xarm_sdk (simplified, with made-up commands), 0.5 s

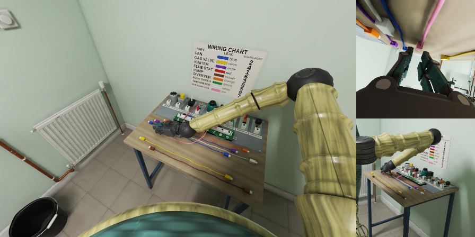R 707 143 45, 45 76 -47, -86 51 0, 23. Base. Camera 133 2 685, 72 2 -69, 3 -100 0
arm.set_servo_cartesian([707.4, 143.1, 45.1, -179.4, 61.7, -120.2])
arm.set_gripper_position(172)
base.move(0.0, 0.0, 0.0)

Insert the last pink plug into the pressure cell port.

arm.set_servo_cartesian([707.7, 143.8, 36.3, -179.4, 61.8, -120.1])
base.move(-0.1, 0.0, 0.0)
